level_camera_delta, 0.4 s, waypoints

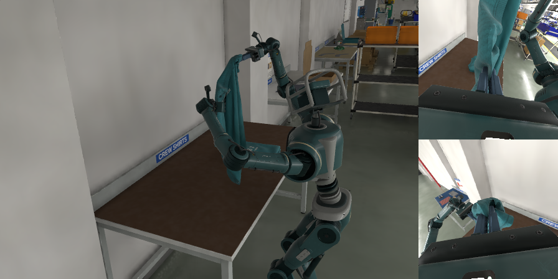R 138 294 1851, -89 28 -36, -38 1 93, 4. L 28 497 1697, 34 29 90, 94 0 -35, 4. Base. Camera 1829, -2 37 93, 100 5 0

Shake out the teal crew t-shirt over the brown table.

R520519518507484491501 L508455473489493503496
